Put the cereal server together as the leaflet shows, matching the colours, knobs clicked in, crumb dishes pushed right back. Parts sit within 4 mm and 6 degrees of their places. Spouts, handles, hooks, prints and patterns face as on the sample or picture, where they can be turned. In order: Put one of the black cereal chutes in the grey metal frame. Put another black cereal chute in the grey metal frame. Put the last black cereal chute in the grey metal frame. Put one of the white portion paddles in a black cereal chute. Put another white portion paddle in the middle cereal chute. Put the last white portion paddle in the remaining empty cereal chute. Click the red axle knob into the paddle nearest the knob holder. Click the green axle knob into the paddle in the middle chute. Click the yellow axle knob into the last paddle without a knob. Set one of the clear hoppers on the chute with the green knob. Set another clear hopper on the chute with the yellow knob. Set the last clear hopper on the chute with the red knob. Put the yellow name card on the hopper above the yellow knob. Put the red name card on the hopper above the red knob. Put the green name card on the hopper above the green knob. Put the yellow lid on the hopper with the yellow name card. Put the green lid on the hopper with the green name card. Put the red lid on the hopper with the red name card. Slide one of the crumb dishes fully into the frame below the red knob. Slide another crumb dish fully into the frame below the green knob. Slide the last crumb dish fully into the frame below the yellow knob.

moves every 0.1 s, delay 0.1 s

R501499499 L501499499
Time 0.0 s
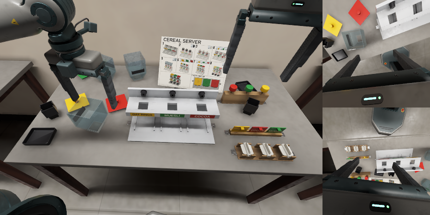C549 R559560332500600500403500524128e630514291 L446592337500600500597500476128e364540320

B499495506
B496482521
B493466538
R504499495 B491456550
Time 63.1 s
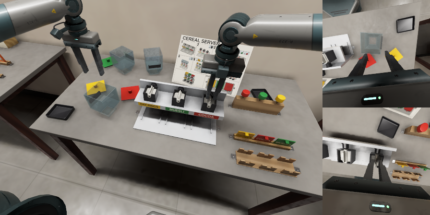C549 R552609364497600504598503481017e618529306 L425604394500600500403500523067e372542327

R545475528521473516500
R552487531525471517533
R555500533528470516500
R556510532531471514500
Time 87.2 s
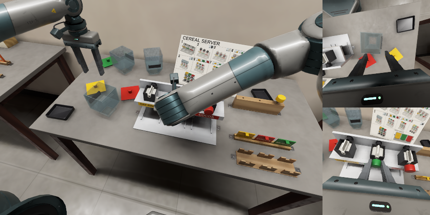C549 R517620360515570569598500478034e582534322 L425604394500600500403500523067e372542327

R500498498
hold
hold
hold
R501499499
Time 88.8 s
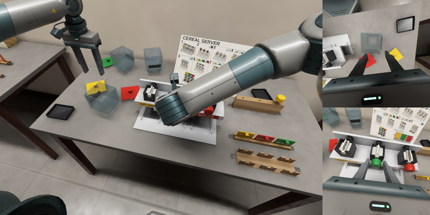C549 R516619358515570570598500478052e581534323 L425604394500600500403500523067e372542328

R502481452499497495500e485484499
R526482456496493485500e498472495
R553484465492488475506e513464488
R574487477489484467500e529458483
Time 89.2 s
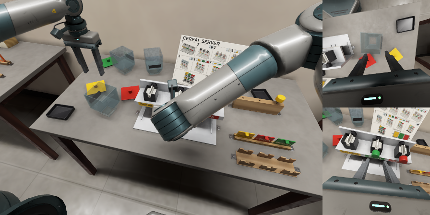C549 R519613345518570569598491483052e579526322 L425604394500600500403500523067e372542328

R586490486486483464500e538457478
R590493492484482463500e541459475
R591495498482482463500e540461472
R590496503480481463500e540465471
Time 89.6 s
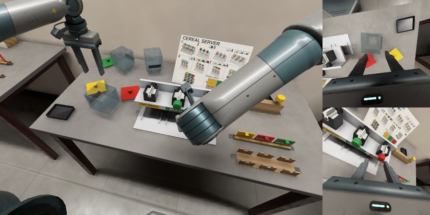C549 R541611341531570565591458502058e588516316 L425604394500600500403500523067e372542328

R589497509478481463500e550486473
R588499515476481464500e558504474
R587501520475482465500e564521475
R586503526473482466500e560527476
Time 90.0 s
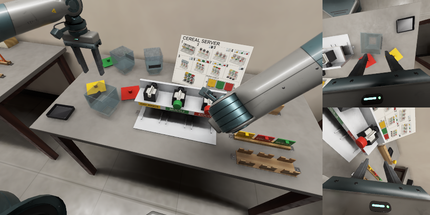C549 R573610344548568556559428537058e609511305 L425604394500600500403500523067e372542328

R583505530472482467500e553534479
R580506535471483468500e542536484
R577507539471483470500e532535488
R575508542470484471500e523533493
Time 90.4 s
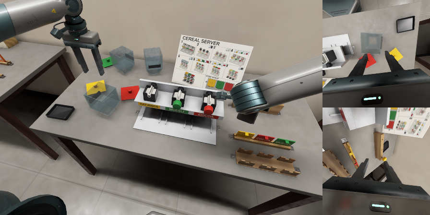C549 R599612355562564546522430568058e624521299 L425604394500600500403500523067e371542328

R574509544468484473500e518535496
R574509544467485474500e509533502
R573509545466486475500e503533506
R572508544466486477500e497533510
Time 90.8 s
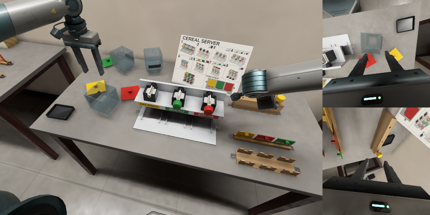C549 R623615369573558535491457590058e628531298 L425604394500600500403500523067e371542328

R566508541467488479500e491533514
R552512533474490484500e488529515
R535517523482493489500e489529513
R519523513e495532507
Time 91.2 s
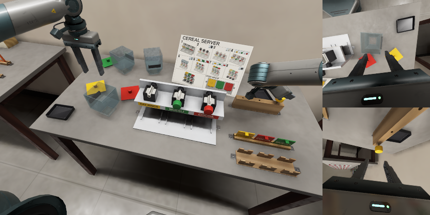C549 R644619381582552525475493596058e626540302 L425604394500600500403500523067e371542327

R507526506496498497500
R502528502
R500528500
R500527499
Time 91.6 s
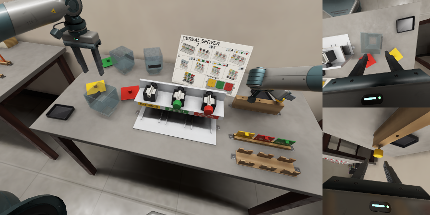C549 R647627384583550524472500596058e625549304 L425604394500600500403500523067e371542327

R500523499
R500516499
hold
hold
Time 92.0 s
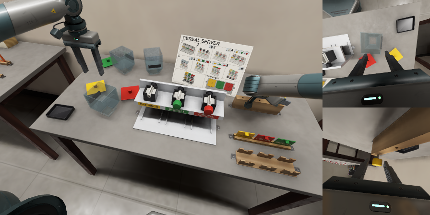C549 R647634384583550524472500596058e624553304 L425604394500600500403500523067e371542327

hold
R500499499
R500499499500499500460
R500499499500500500460
R500499499500500500460
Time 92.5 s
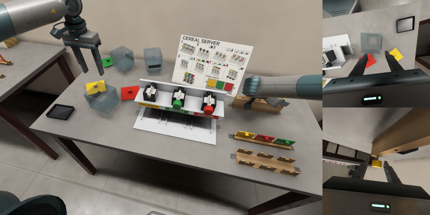C549 R647635384583550525471500596034e624553304 L425604394500600500403500523067e371542327

R501499497500500500466
hold
R501491497
R501480497
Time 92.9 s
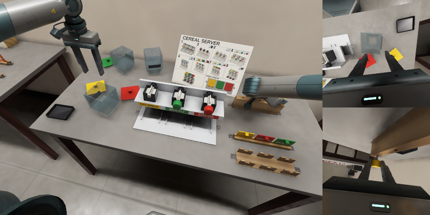C549 R647635384583550525471500596034e624553304 L425604394500600500403500523067e371542327

R501465497
R501456497
R500450497
R500448497500501500500
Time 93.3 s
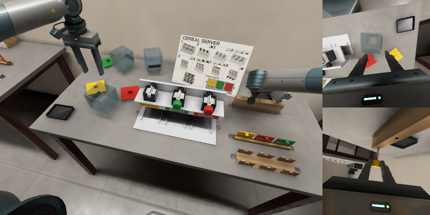C549 R647625384583550525471499596034e626547303 L425604394500600500403500523067e371542327

R487451494505502503500
R469455488512504509500
R448465482520506515500
R435475477525508520500
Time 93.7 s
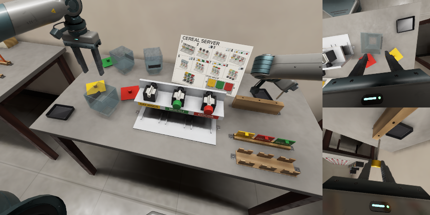C549 R639608381580554528475487596034e630536298 L425604394500600500403500523067e371542327

R426483474527510524500
R422486472527512526500
R420488472527513527500
R419488471526514528500
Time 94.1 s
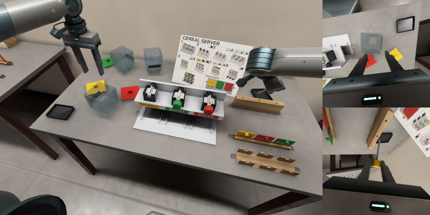C549 R618604374569563536491458590034e632535296 L425604394500600500403500523067e371542328

R419489471524515529500e494507507
R419489471523515530500e488496510
R419488471522516531500e483492513
R418488471520517532500e478483515
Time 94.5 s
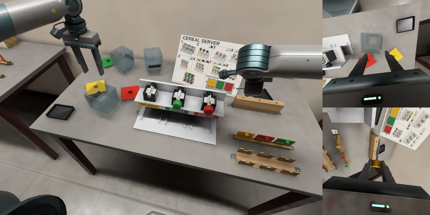C549 R589600364552572546525436573034e629535298 L425604394500600500403500523067e371542328

R417488470518517533500e476489517
R417488470517518533500e476494519
R417490470515518534500e470492520
R416492471514519535500e469497522
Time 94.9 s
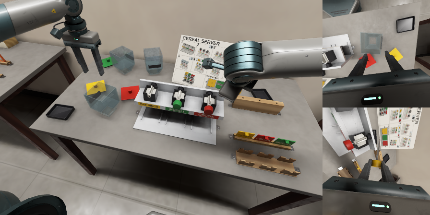C549 R566596356537577552556437554034e624532302 L425604394500600500403500523067e372542328

R415496474512519536500e466506524
R414501476510520538500
R414507479508520538500
R414513481506521539500
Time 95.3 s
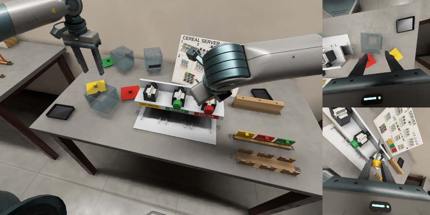C549 R535596348514581557589464528034e610535312 L425603394500600500403500523067e372542328

R415519485505521539500
R416524488503521539500e457559521 Le502502502
R418530491501520539500e460565516
R420534494499519539500 Le502501502
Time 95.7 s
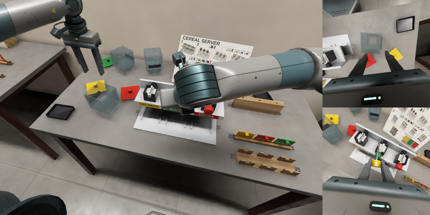C549 R508604344493580559600505505034e595553320 L425604394500600500403500523067e372543328

R425538497497518537500
R430538499496517535500
R444534503496514528500
R462526507497510520500
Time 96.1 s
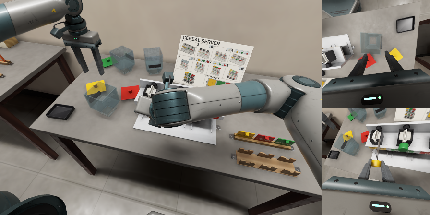C549 R487614343476577559591538487034e586571321 L425604394500600500403500523067e372542328

R479516509498506512500
R491508506
R497503503500501503500
R500501500
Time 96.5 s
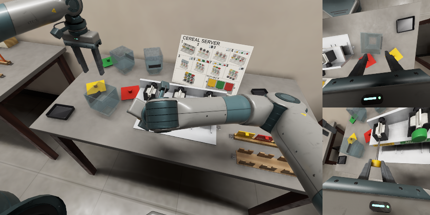C549 R479620346470575559584550480034e582584318 L425603394500600500403500523067e372542328

hold
hold
R502498503500499500500
R503498508500498500500
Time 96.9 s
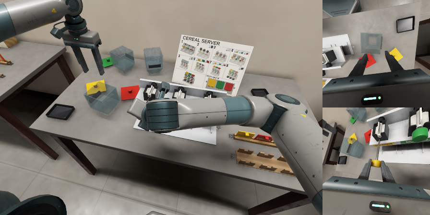C549 R479620346469575559584551480034e583584318 L425603394500600500403500523067e372542328

R504498513e509493500
R505498516
R506498519
R507499523
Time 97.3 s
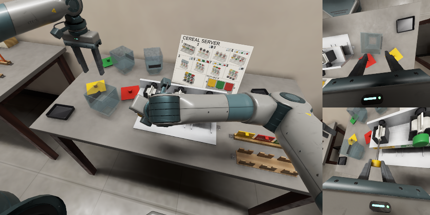C549 R481620351468575558584551481034e585582318 L425604394500600500403500523067e372542328

R508499528501500500500
R509498530
R508498528e509495499
R507498523e507494500
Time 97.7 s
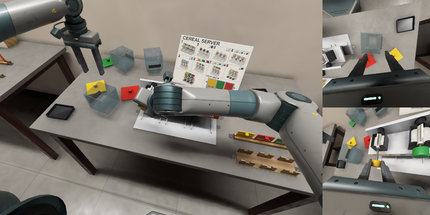C549 R483620361468575559584550481034e588581318 L425604394500600500403500523067e372542328

R506498518
R505499514
R504498513
R504499512
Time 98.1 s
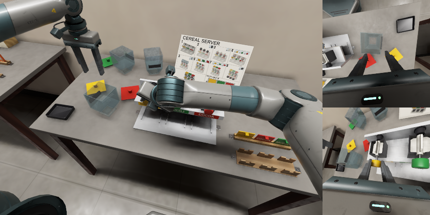C549 R484620367468574559584551481034e590580318 L425603394500600500403500523067e372542328

R504499512
R504499512
R504499512
hold
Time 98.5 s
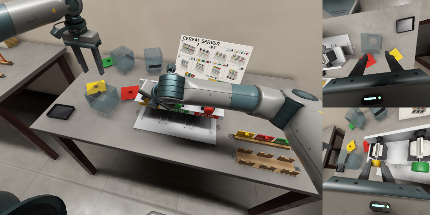C549 R485620369468575558584551481034e590580319 L425603394500600500403500523067e372542329

hold
hold
hold
hold
R503499506
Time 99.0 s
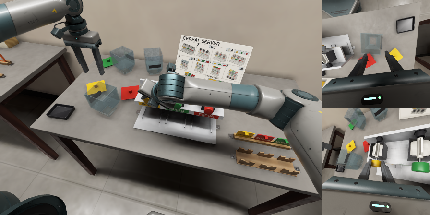C549 R485620369468575558584551481034e590580319 L425603395500600500403500523067e372542329

R502499502
R501499498
R500499495
R500499495
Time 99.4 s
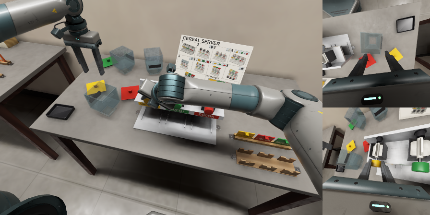C549 R485620368468575558584551481034e590580318 L425604394500600500403500523067e372542328

R500499495
hold
R500499495
hold
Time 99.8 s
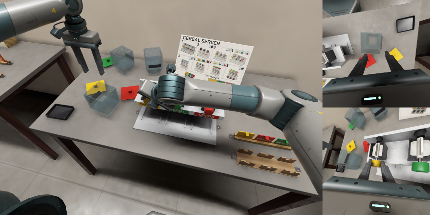C549 R485620367468575558584551481034e590580317 L425604394500600500403500523067e372542327

hold
R501498498500500500500
hold
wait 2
R501499499
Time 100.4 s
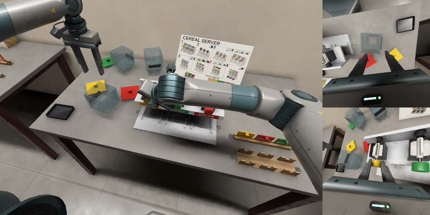C549 R485620368468575558584551481034e590580318 L425603394500600500403500523067e372542327

hold
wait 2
R501499499500500500518
hold
hold
